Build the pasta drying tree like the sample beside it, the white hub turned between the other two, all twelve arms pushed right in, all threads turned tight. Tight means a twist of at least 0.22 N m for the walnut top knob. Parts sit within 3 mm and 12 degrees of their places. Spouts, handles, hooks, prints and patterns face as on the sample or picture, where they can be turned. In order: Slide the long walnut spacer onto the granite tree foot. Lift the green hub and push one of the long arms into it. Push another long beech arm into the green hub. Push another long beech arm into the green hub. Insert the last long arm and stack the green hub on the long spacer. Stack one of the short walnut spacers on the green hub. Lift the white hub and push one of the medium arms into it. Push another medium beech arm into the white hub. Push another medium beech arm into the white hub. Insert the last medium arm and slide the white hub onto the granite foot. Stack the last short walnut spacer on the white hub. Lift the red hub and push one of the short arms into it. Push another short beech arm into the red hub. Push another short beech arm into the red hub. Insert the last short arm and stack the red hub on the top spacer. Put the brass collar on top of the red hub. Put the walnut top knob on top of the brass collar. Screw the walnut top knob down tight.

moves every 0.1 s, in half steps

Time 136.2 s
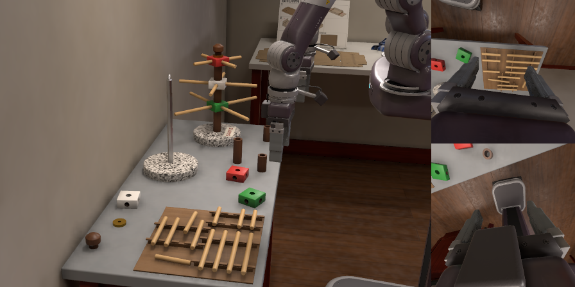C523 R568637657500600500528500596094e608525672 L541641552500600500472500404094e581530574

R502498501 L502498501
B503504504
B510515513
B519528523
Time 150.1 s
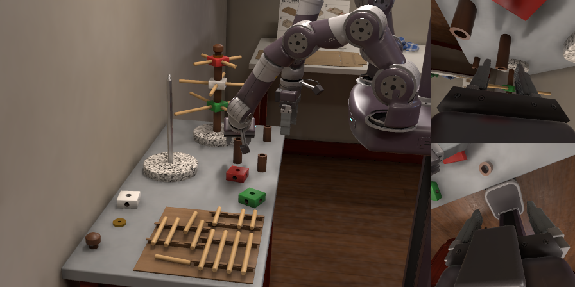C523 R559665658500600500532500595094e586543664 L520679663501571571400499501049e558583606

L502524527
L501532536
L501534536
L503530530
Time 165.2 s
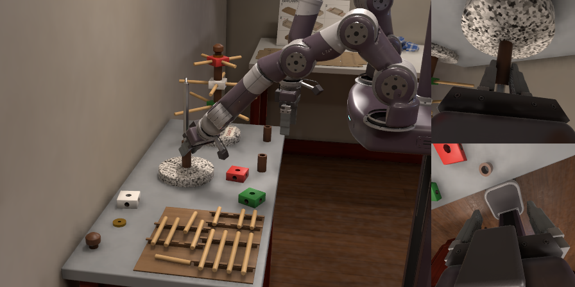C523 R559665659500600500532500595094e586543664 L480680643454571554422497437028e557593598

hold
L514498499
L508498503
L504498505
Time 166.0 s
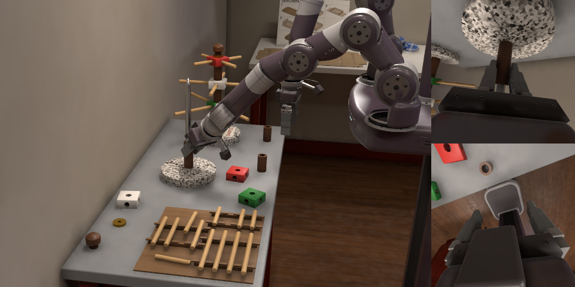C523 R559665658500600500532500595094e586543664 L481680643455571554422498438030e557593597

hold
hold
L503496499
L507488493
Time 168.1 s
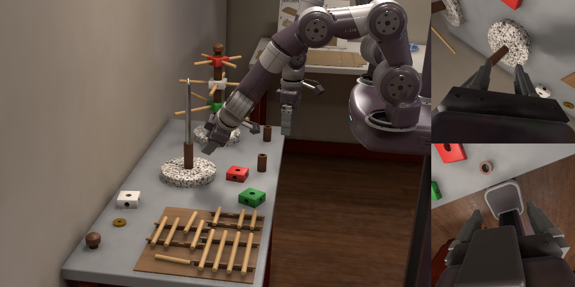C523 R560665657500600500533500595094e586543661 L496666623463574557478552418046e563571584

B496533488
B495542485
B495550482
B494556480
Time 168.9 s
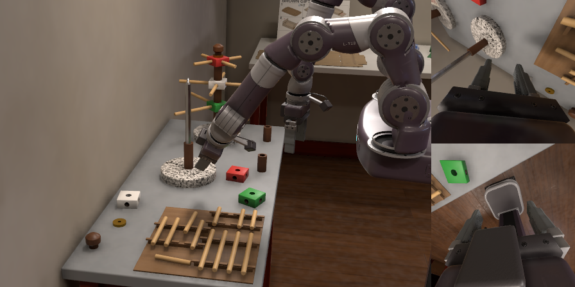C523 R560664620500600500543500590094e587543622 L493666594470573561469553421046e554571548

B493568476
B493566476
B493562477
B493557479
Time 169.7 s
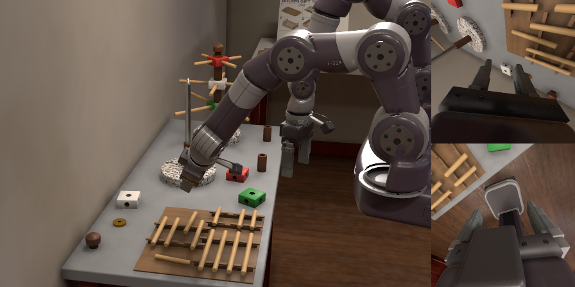C523 R555664581500600501554500584094e582543580 L486666563478573564459553425046e541571511

B498517494
B499508497
hold
hold
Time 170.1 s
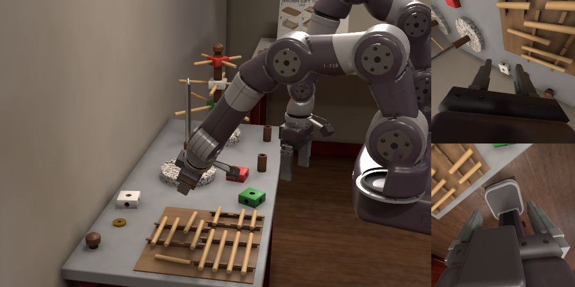C523 R554664577500600500555500584094e581543576 L485666560478573564458553426046e539571507

hold
hold
R490506505500484500500 L506506490503490488500
R476516516500462500500 L513514480508476472500
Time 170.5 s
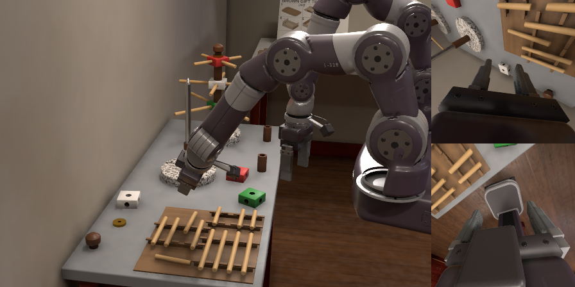C523 R554665578500600500551500586094e581544576 L485667560479574564463555425046e539571507

R456528529500436500500 L518526467512458454500
R443538540500414500482 L526536455516442437500
R435544544500404500500 L527538449516436428500
R433544543501400503500 L530540448517436426500
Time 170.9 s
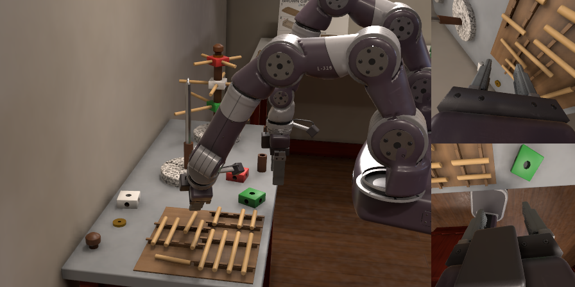C523 R542673586501600500495500600076e571553582 L490674551486574565519567428046e534572503

R432544545501398503500 L532540449516436425500
R435544544501402503500 L532538449514436424500
R445550539502416501500 L530538451512436423500
R458550530502434501500 L528536454512440427500
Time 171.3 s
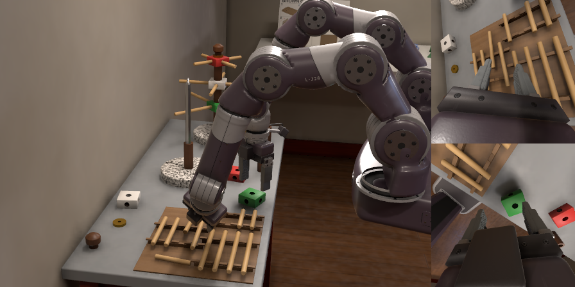C523 R528683595501600500431501573076e562565588 L496682540495572569581543460046e526577496

R477542519501462503500 L523526463507454443500
R493530507501486503500 L517516476504470463500
R502516501 L512506488502486482500
hold
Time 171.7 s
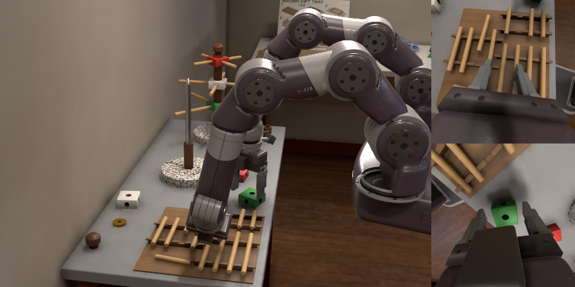C523 R525691597500600500420500559076e558572589 L500687534500570571597516484046e523581491

L502498501500500500500
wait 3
R502498501
hold
hold
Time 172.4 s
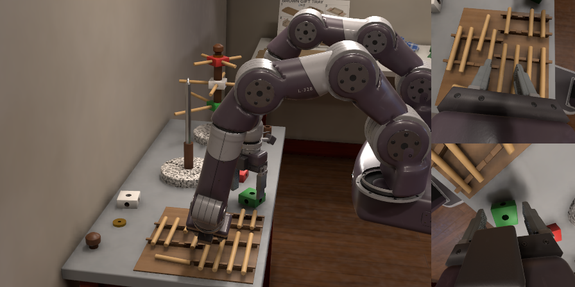C523 R525691597500600500420500560076e558572589 L500687534500570571597516484046e523581491

R503508502 L502498501
R503518502
R503530502
R502536501
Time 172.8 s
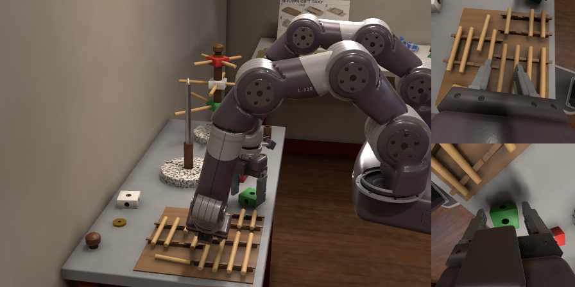C523 R525696598500600500420500560076e557576590 L500687534500570571597516484046e523581492

R503530499
R503518499
R502506501
hold
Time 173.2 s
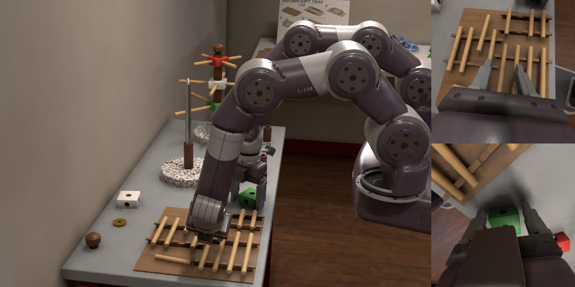C523 R525699598500600500420500560076e556580590 L500687534500570571597516484046e523581492

hold
R503498499500498500460
R503498499500498500460
R502498501500500500460
R502498501500500500490
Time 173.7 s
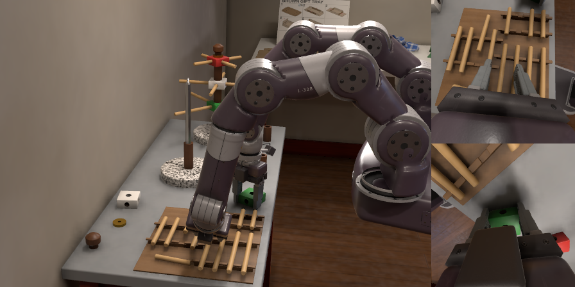C523 R525699598500600500419500559057e556580590 L500687534500570571597516484046e523581492

R502498501500500500490
R503498499500500500490
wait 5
R502486501 L520502503497500489500
R502472501 L536506503496500479477
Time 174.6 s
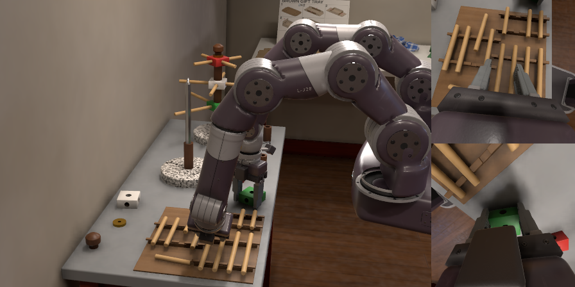C523 R525698598500600500419500559057e556579590 L502687534504571571598511484044e523581492

R500452500500496500500 L536512503496500479500
R500436500500484500500 L528514503496500483500
R498428499500456500500 L518508502
R497428498500430500500 L507502500499500497500
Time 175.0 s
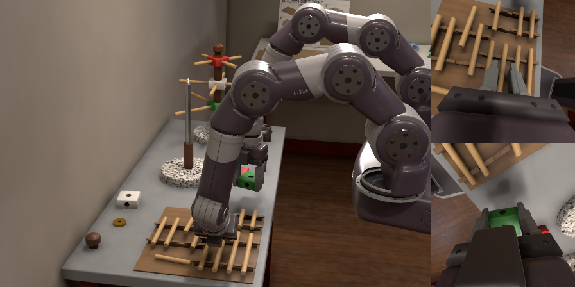C523 R525684598500600500408499539057e560569589 L507690535511571569599501484023e522582493

R497428498500410500500
R496428500500400500500
R494430501499398497500
R493430500501398498500
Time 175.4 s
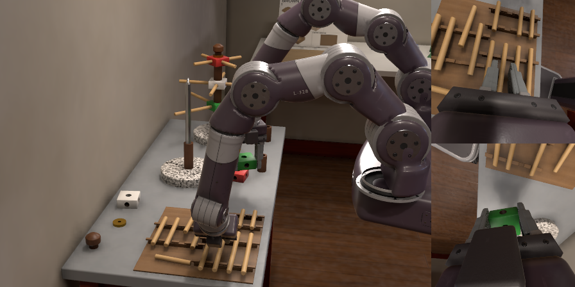C523 R523669598500600500406500467057e565559588 L507690535511571569599500484023e521583493

R493430500500398500500
R496434500500402500500
R497448501500424500500
R499466502498448499500 L502498501
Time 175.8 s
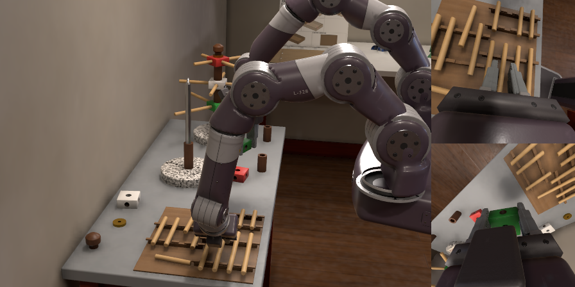C523 R522657597500600500444500417057e570551586 L507690535511571569599500484023e521583493

R499482502498474499500
R500494500500492500500
R503498499
hold
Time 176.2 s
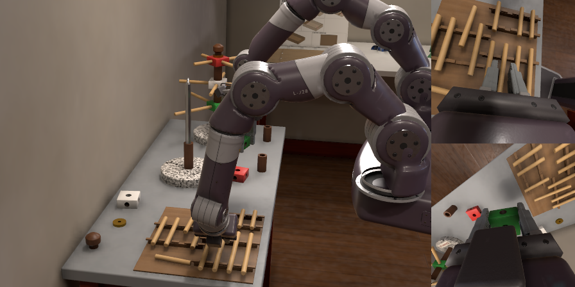C523 R522655598500600500450500413057e571550586 L507690535511571569599500484023e521583493

L503500499
L503506502
L503514502
L505524503
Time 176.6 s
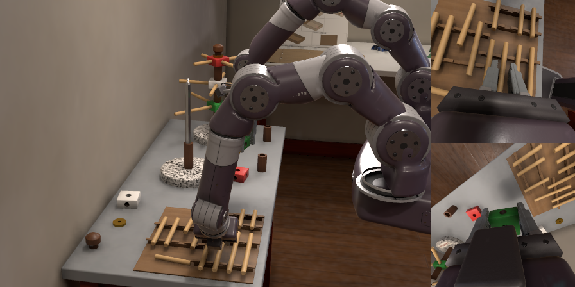C523 R522655598500600500450500413057e571550586 L507692535511571569599500484023e521584493

L505532503
L503526502
L503514499500500500500
L503504499
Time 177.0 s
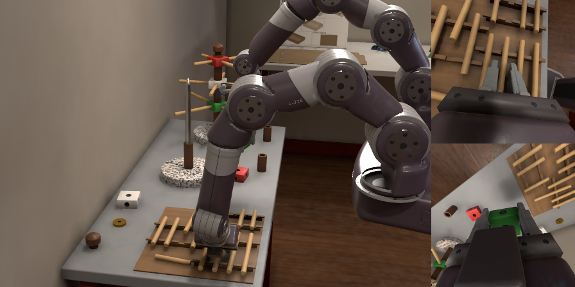C523 R522655597500600500450500413057e571550586 L507697535511571569599500484023e520589494

L502500501
L502498501500500500477
hold
hold
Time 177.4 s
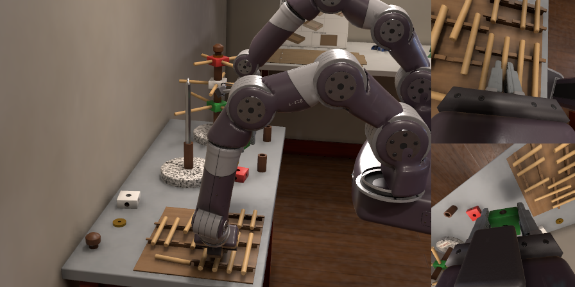C523 R522655597500600500450500413057e571550586 L507697536512571569599500484010e520590494

hold
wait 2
L503484499
L502466501
L499442509501502503500
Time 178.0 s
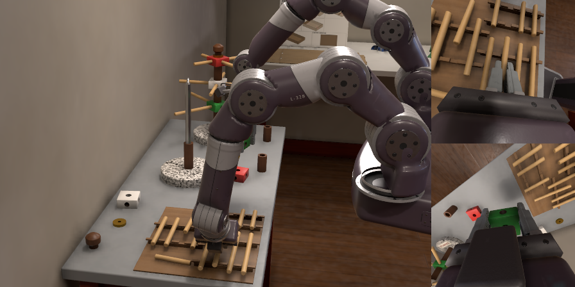C523 R522655597500600500450500413057e571550586 L507693536511571569599500484010e521586494

L497424524501508506500
L491416549504516512500
L485414570507522519500
L482414583510526522500
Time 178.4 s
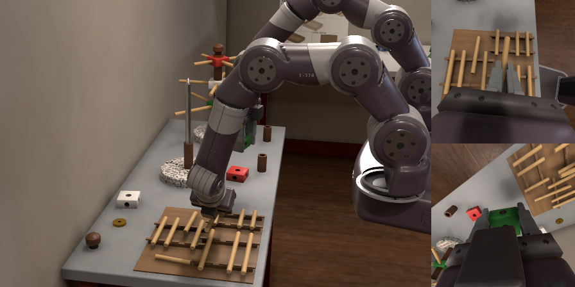C523 R522655598500600500450500413057e571550586 L504675547512570570595512472010e525573500

L481414587510528522500
L480416589510528522500
L482420586511526521500
L495438577508518517500
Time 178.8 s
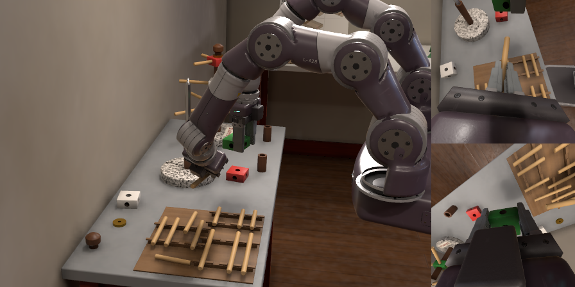C523 R522655598500600500450500413057e571550586 L500658566515568572585528455010e530564509

L508460566505512510500
L513480548504506505500
L513492529
L509498512
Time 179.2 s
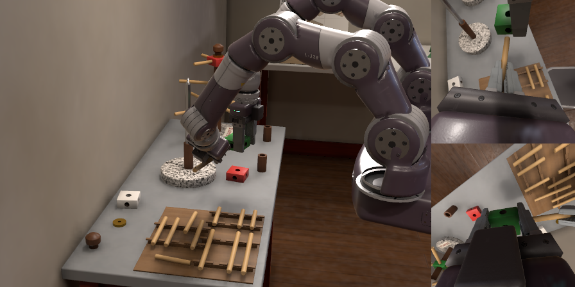C523 R522655598500600500450500413057e571550586 L502655575516567572582532453010e533562514

hold
hold
hold
hold
L508500510499500502500
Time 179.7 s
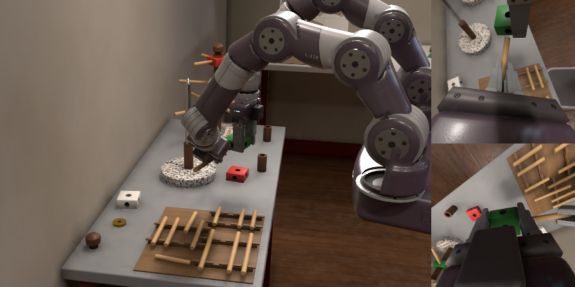C523 R522655598500600500450500413057e571550586 L502655575516567572582532453010e533562514

L513500520
L513500520499500502500
L511500516
L509502520503504499500
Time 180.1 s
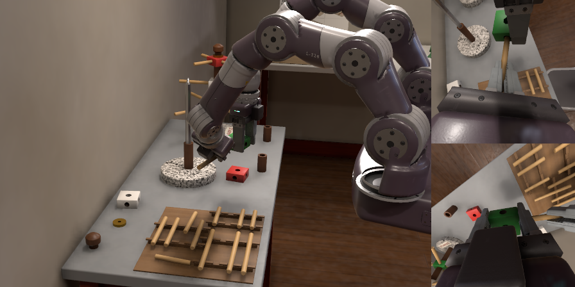C523 R522655598500600500450500413057e571550586 L505655580515568572582533452010e535562517

L507502523505508496500
L506502518
L507500511
hold
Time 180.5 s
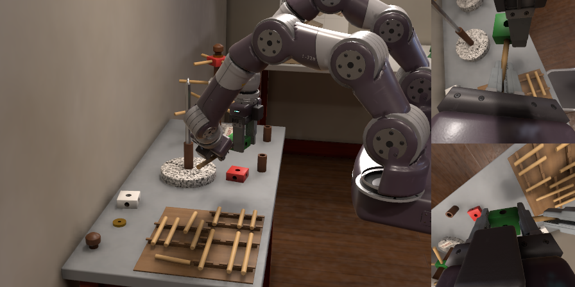C523 R522656598501600501449501414057e571550586 L505656582519566572581532450010e534564518

hold
L506500509
L509500512
L511500516
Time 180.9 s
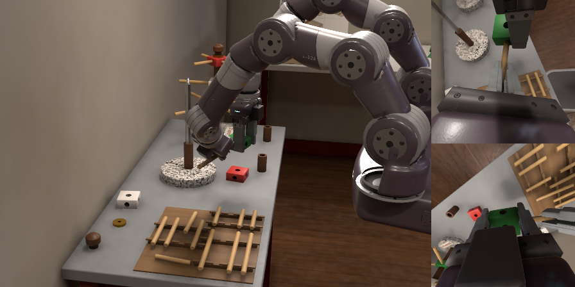C523 R522656598501600501449501414057e571550586 L506656583519566572581532450010e534564519

L513498520
L513498520
L513500517503502499500
L510500514
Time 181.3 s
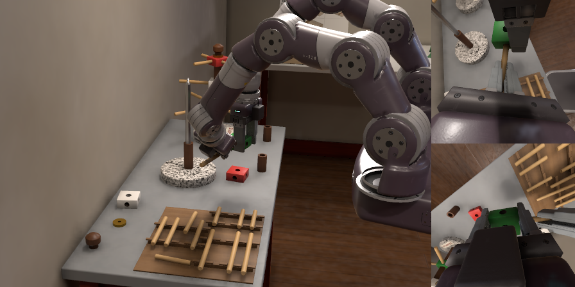C523 R523656599501600501448502414057e571550587 L507656585519566572580532450010e535564520

L508498510503500499500
L506496499499496502500
L504494490496492502523
L503496492
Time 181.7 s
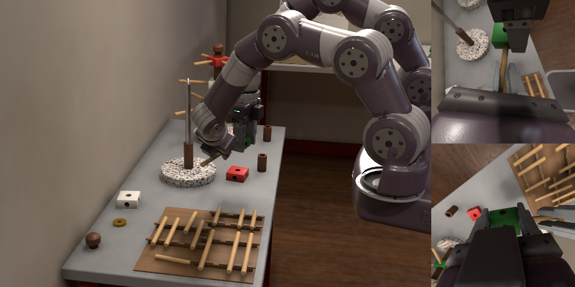C523 R522655598500600500450500413057e571550586 L507655584515568572582532452032e536563519

hold
L501498498500500500500
L502496497
L503490492
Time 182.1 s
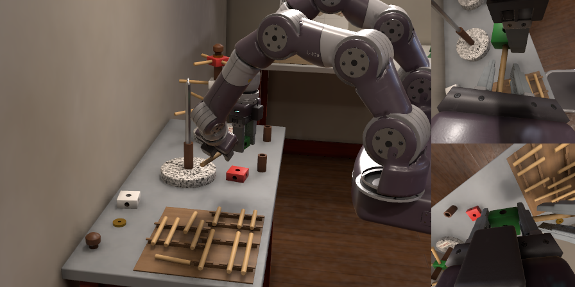C523 R522655598500600500450500413057e571550586 L507655583515568572582532452033e536562519

L501482484
L496468469496498502500
L492458453493498503500
L485454437490496505500
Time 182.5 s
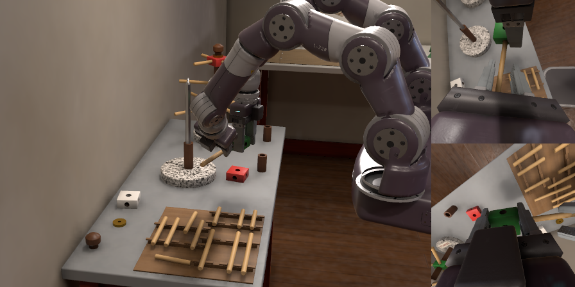C523 R522655598500600500450500413057e571550586 L505648575513570570582532452033e538557515

L479456431486494508500
L482466442486496508500
L487478459490498505500
L494488480
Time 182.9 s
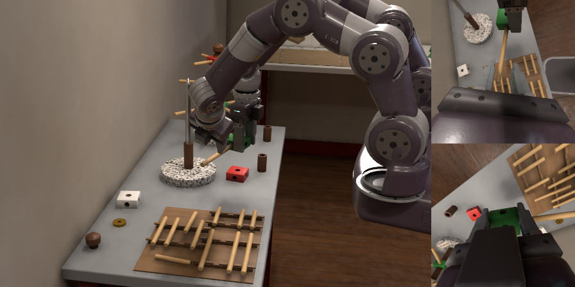C523 R522655598500600500450500413057e571550586 L501642564507576564582532452033e542549508

hold
hold
L503498499
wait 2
R503498499500524500500 L509508485500494496500
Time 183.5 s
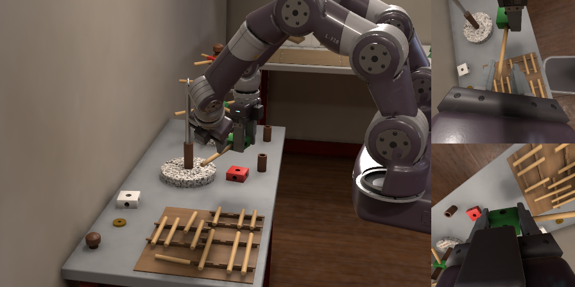C523 R522655598500600500448500415057e571550586 L501642564507576564582532453033e542548508

R502498501500552500500 L517524468502490489500
R501498498500576500500 L524550449502484482500
R501498498500592500500 L530572436501480479490
R501498498500598500500 L532588433501480479500
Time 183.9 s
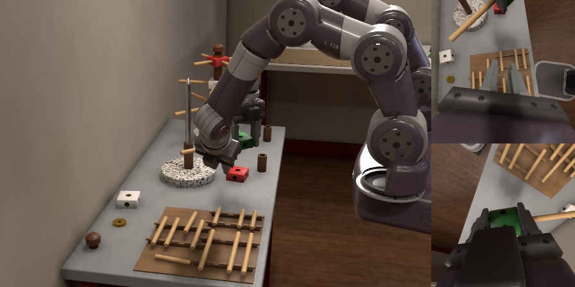C523 R522655598500600500413500451057e571550586 L506652554509575566590522462023e539552504

R502498501502598501500 L529598438501480479500
R502498501500598500500 L529602442501482479500
R501498498500596500500 L527600444500482481500
R501498498500582500500 L525598447499484483500
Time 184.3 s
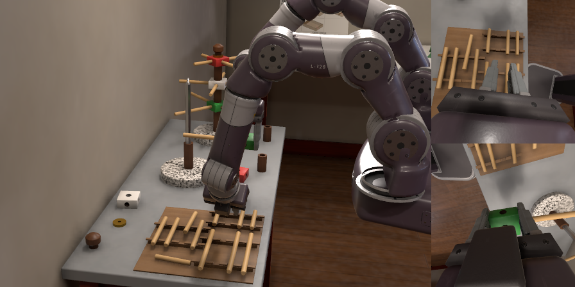C523 R522656598500600500404500529057e571550586 L513676540511572568597507477023e530567498

R503498499500564500500 L523590451499486486500
R502498501500536500500 L516566467499490490500
R502498501500512500500 L509540485499494494500
L505518496
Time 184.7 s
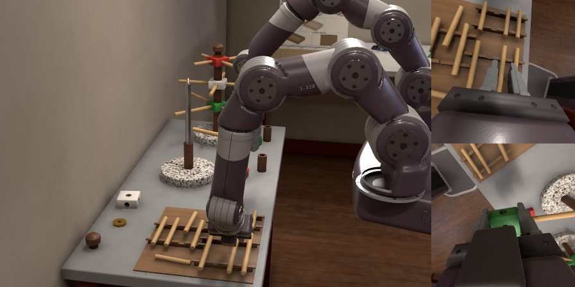C523 R522656597500600500413500550057e571550586 L515689534513571569599499483023e524580493

hold
L503498499
hold
R503498499500504500500 L500500500
R503498499500526500500 L502506501
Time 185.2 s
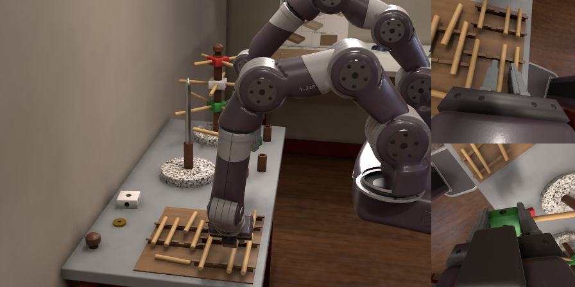C523 R522656598500600500414500551057e571550586 L515690534512571569599500483023e524581493

R503498499500550500500 L502516501499498502500
R502498501500574500500 L503526499
R502498501500590500500 L503532499
R502498501500598500500 L500526500
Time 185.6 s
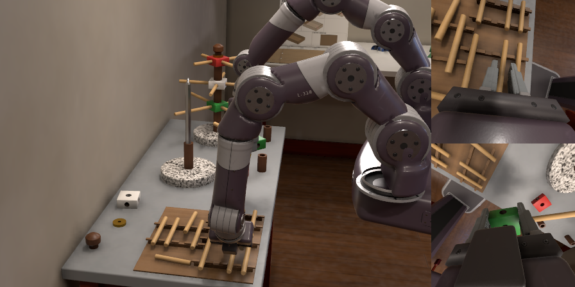C523 R522656598500600500450500587057e571550586 L516695534511572569599500484023e523586493

R503498499500600500500 L500516500500498500476
R503498499500600500500
R503498499500596500500
R502498501500582500500
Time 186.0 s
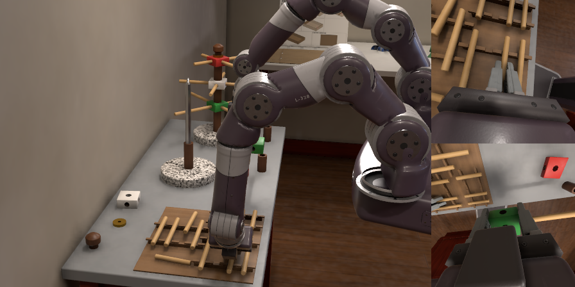C523 R522656597500600500522500598057e571550586 L515697534511571569599500484010e523588493

R502498501500564500500
R503498499500536500500
hold
hold
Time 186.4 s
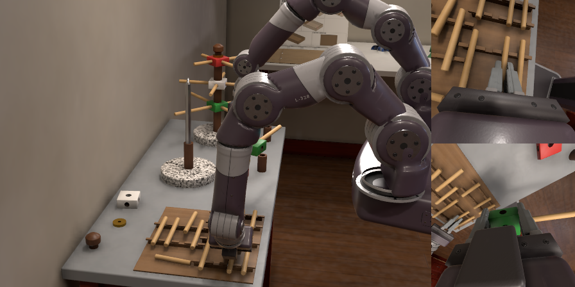C523 R522656597500600500550500587057e571550586 L515697534511571569599500485010e523588493

hold
L503486499
L502468501502502501500
L500444507502504504500
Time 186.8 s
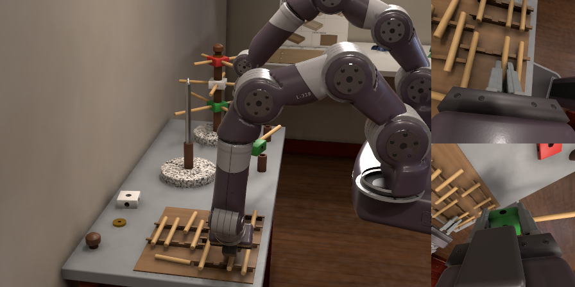C523 R522656597500600500550500587057e571550586 L515694534511571569599500484010e523585493

L500426519501508506500
L494416541505516510500
L487414563508524517500
R502498501500502500500 L484414575511528521500
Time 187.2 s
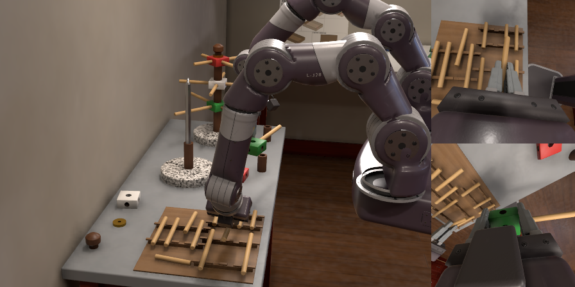C523 R522655597500600500550500587057e571550586 L513678542512570570596509474010e528571498

L486412580511530523500
L487414579511530523500
L490422576512526522500
L502446569509518515500
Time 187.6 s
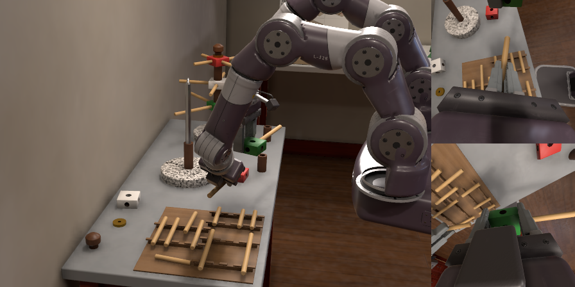C523 R522655598500600500550500586057e571550586 L510660559516567572585527456010e534561506

L515468559505510508500
L519484542503504502500
L515494526502502501500
L509500512
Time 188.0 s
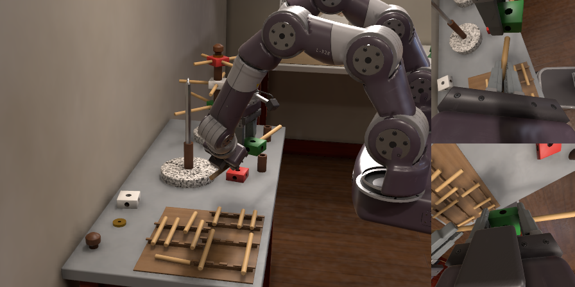C523 R522656598500600500550500586057e571550586 L513656569517566573582531452010e538559511

hold
hold
hold
hold
L506496509
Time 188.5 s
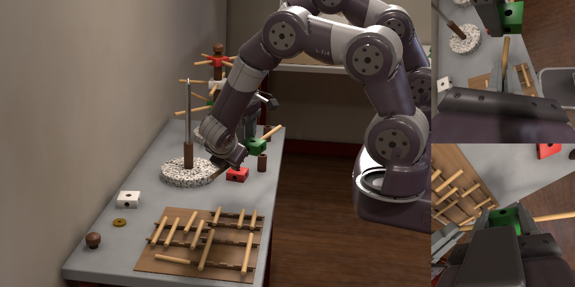C523 R522655598500600500550500586057e571550586 L513656569517566573582532452010e538560511

L510492518501500498500
L512492519
L512496515
L514500516504496500500
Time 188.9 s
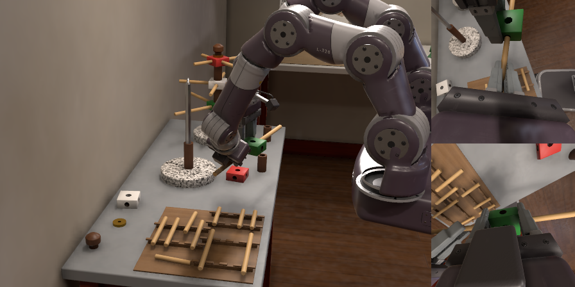C523 R522656598500600500550500586057e571550586 L515655573518566573582531452010e539559513

L517504518507494497500
L513502513
L510498511503498499500
hold
